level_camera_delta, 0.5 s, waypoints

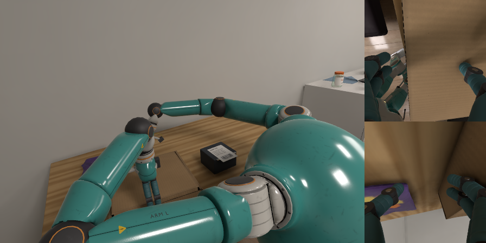R -245 507 797, -41 84 -35, 42 -16 -89, 66, tips 0 -42 146, 12 41 147, -12 41 147. L -140 459 512, -3 100 9, -33 -9 94, 105, tips 0 62 145, 12 -60 146, -12 -61 147. Base. Camera 1362, -3 39 92, 100 9 0

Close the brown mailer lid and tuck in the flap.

R500500500500500500499t500500500i500500500m500500500 L500509500499500499498t500498501i500500500m500501500 B500500500
